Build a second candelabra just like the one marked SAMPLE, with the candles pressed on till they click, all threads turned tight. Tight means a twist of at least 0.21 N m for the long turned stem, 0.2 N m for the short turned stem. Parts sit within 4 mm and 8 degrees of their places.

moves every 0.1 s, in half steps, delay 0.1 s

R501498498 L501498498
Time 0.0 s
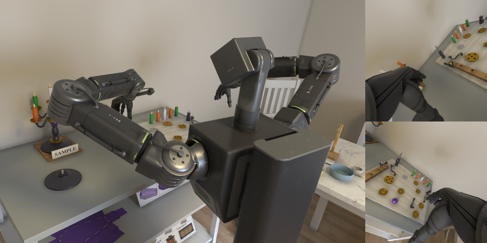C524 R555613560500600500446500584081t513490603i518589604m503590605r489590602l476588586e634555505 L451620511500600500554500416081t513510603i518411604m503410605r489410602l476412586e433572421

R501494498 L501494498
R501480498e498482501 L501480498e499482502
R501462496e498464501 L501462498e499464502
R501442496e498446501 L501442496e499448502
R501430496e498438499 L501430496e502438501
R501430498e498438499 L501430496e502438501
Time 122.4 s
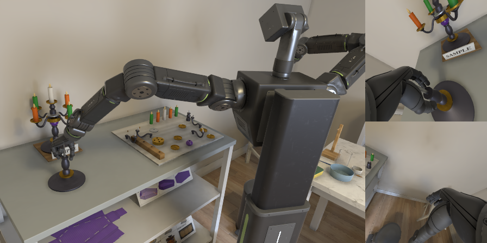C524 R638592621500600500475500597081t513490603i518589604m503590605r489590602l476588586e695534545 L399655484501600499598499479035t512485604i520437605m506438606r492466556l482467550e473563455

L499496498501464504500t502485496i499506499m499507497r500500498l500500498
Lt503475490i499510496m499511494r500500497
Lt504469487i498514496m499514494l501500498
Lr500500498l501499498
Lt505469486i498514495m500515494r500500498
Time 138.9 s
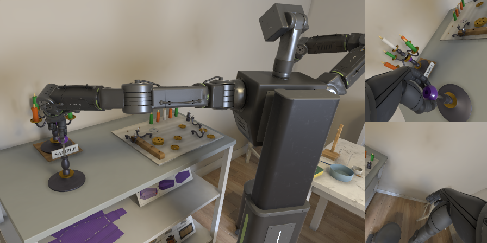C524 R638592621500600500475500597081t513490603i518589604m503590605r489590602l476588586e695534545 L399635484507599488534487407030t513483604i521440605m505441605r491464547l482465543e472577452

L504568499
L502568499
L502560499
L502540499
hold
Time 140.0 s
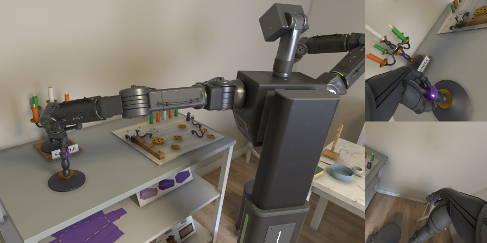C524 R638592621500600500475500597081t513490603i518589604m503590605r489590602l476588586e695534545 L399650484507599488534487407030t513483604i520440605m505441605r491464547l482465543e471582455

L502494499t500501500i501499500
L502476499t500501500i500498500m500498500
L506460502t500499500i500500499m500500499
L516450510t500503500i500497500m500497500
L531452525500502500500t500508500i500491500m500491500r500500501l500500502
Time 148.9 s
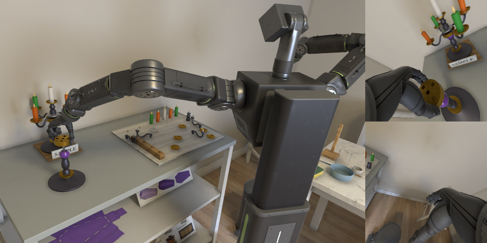C524 R638592621500600500475500597081t513490603i518589604m503590605r489590602l476588586e695534544 L399637484500600498597499476056t513495605i520427605m506428605r492465547l482465542e480560445

L502548499
L502534499
L504518499
hold
hold
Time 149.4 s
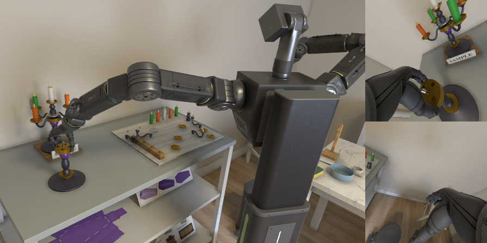C524 R638592621500600500475500597081t513490603i518589604m503590605r489590602l476588586e695534544 L399644484500600499597499476056t513496605i520427605m506428605r492465547l482465542e478562448

hold
L502498499t500483499i499508500m500509499r500499499
Lt500494500i500503500m500503500r500499500
Lt500501500i500499500m500499500r500501500
L504492499t500501500i500499500m500499500r500501500
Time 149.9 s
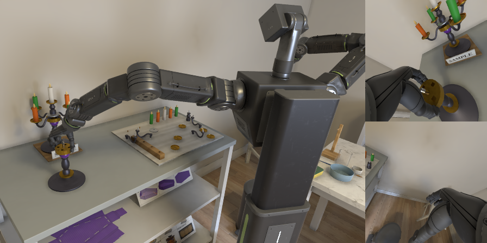C524 R638592621500600500475500597081t513490603i518589604m503590605r489590602l476588586e695534544 L399645484500600498597499476057t513496605i520427605m506427605r492464547l482465542e478563448

L504478499t500501500i500498500m500498500
L506462502500502500500t500502500i500498500m500498500
L511454513500510500500t500504500i500496500m500496500
L522456533500520500500t500502500i500496500r500500501l500500501
L535468555499534498500m500497500r500500503l501502502
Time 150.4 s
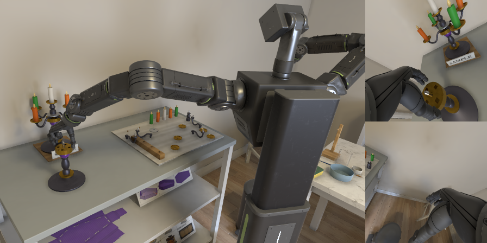C524 R638592621500600500475500597081t513490603i518589604m503590605r489590602l476588586e695534544 L399640485500600498596499474065t513500605i520423605m506423605r492465547l482465542e479561447

L546480575499544498500r500501503l500501503
L552492584497550495500r500501506l501502504
L553500587497552495500t500498500i500503500m500503500r500501506l500501506
L552504584497554497500t500493500i500509500m500509500
L550508582497554497500t500489500i500513500m500512500
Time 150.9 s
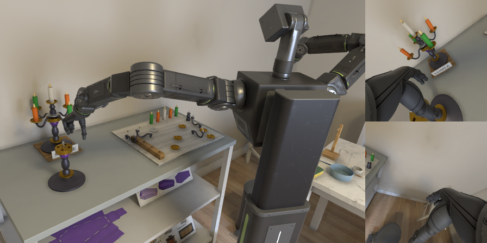C524 R638592621500600500475500597081t513490603i518589604m503590605r489590602l476588586e695534544 L408637500502600496585497447064t513499605i520423605m506423605r492467554l482468549e480561446

L549508580497554497500t500489500i500512500m500512500
L548510577497554497500t500490500i500505500m500505500
L546510575497554497500t500497500i500504500m500505500
L545512572497554497500t500497500
L543512570496554499500t500500499i500501500m500501500
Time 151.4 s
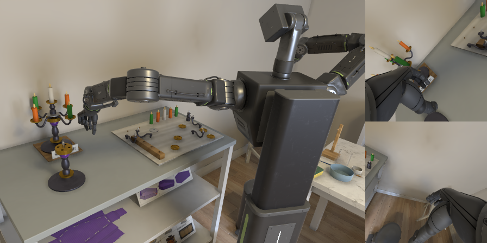C524 R638592621500600500475500597081t513490603i518589604m503590605r489590602l476588586e695534544 L417639515501600492560493420038t513487605i520436605m506436605r492467555l482468550e477566448

L543512570496554499500t500492499i500504500m500504499r500500499l500500499
L543512570496554499500t500499500i500501500m500501500r499500500l501500500
L543514570496552499500t500492499i500505499m500504499r500500499l500500499
L544514568496552499500t500502500i500499500m500498500r500500501l500500501
L544514568496552501500
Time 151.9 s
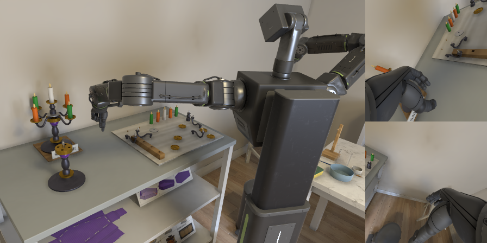C524 R638592621500600500475500597081t513490603i518589604m503590605r489590602l476588586e695534544 L425642529499599489528490404029t513481604i520440605m506440605r492467555l482467550e472572454

L544514568496554501500
L544514568496554501500
L544516568496554501500
L544516568496554501500l500500499
L544518568498554501500
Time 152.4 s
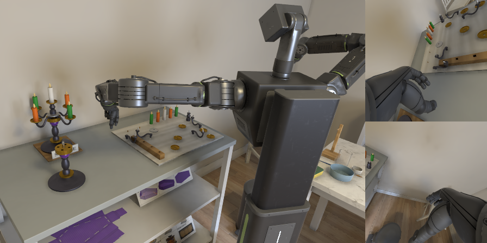C524 R638592621500600500475500597081t513490603i518589604m503590605r489590602l476588586e695534544 L433645542494599487492487401034t513484604i520438605m506437605r492467556l482468551e468577463

L546518568498554501500
L545518570497552503500
L545518570497552503500
L547520573497552503500
L549522573497554503500
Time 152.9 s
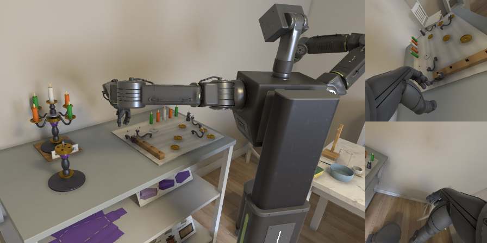C524 R638592621500600500475500597081t513490603i518589604m503590605r489590602l476588586e695534544 L441649556488599488458484411034t513484604i520438605m506437605r492467556l482468550e464582475

L550524576497554503500
L549526578497554505500
L552528583498554506500e502526598
L552532583499552504500e510530600
L548534575499546504500e513528597
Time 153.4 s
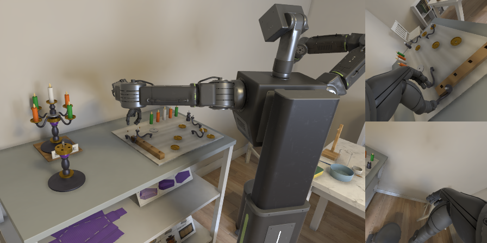C524 R638592621500600500475500597081t513490603i518589604m503590605r489590602l476588586e695534544 L450655572482598491429481432034t513484604i520438605m506437605r492467556l482468550e463589492

L542534561499538504500e515528583
L529526539499526502500
L517514521
hold
hold
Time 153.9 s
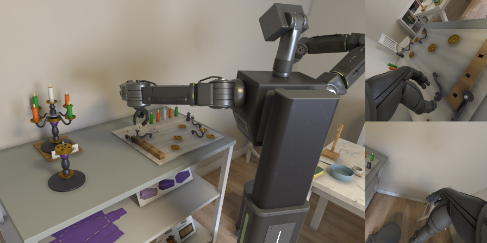C524 R638592621500600500475500597081t513490603i518589604m503590605r489590602l476588586e695534544 L456660582479598495417479448034t513484604i520438605m506437605r492467556l482468550e465593506

hold
hold
L501512498
L499526498
L495544497
L491552495501500502500t500498500i500503500m500502500
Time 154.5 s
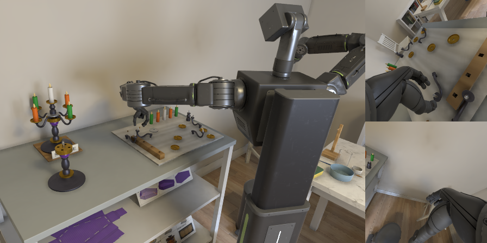C524 R638592621500600500475500597081t513490603i518589604m503590605r489590602l476588586e695534544 L456662582479598495417479449034t513484604i520438605m506437605r492467556l482468550e466594506

L491544495t500492500i500508500m500508500
L495528497t500499500i500501500m500501500
Lt500494499i500502499m500502499r500500499
Lt500498500i500504500m500503500
L501500498500500500500i500504500
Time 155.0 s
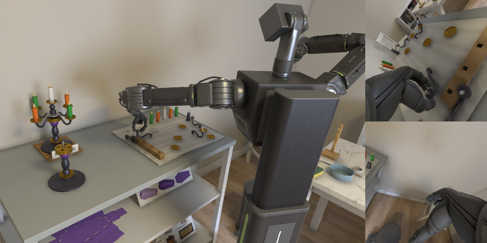C524 R638592621500600500475500597081t513490603i518589604m503590605r489590602l476588586e695534544 L455669581478597495417479449026t513480604i520442605m506441605r492467556l482468550e467597508

Lt500498501i500504501
Lt500497500i500503500m500504500
Lt500496500
Lt500497499i500503499m500502500
Lt500492498i499504499m500503499r500499498l501499499
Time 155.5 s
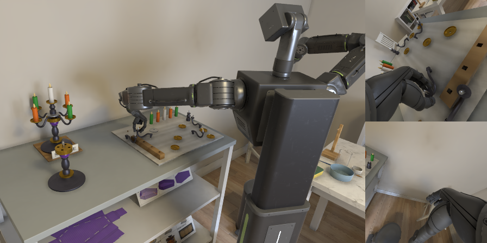C524 R638592621500600500475500597081t513490603i518589604m503590605r489590602l476588586e695534544 L455670581478597495417479449018t513477605i520447606m506446605r492467555l482468550e467597508

Lt501488497i499506498m499505498r500500497l501500498
Lt501489497l501500498
Lt501489497i499507498m500506498r500500498l501500498
Lt501489497m500506498r500500498l501500498
L502494499r500500498l500500498
L502492499r500500498l500500498
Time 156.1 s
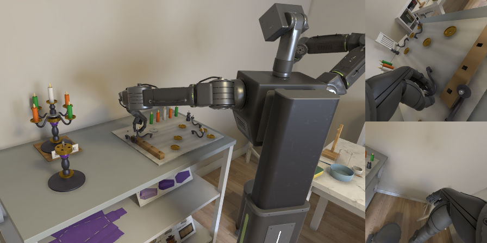C524 R638592621500600500475500597081t513490603i518589604m503590605r489590602l476588586e695534544 L455670581478597495417479449016t513475604i520448605m505447605r492466552l483467547e467597508

L502488499
L501486498r500500498l500499498
L501488498
hold
Lr499499499l500499499
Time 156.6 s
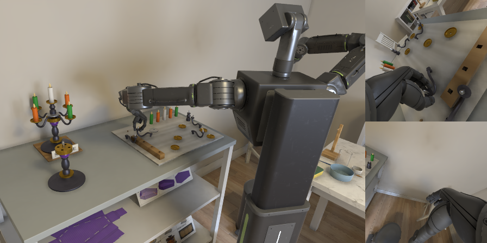C524 R638592621500600500475500597081t513490603i518589604m503590605r489590602l476588586e695534544 L455668581478597495417479449016t513475604i520448605m505447605r492467549l482467544e467597508

hold
L502498499
hold
L502496499r500499499
L502488499
L501476496
L502450486501492498500
L500426471501484498500
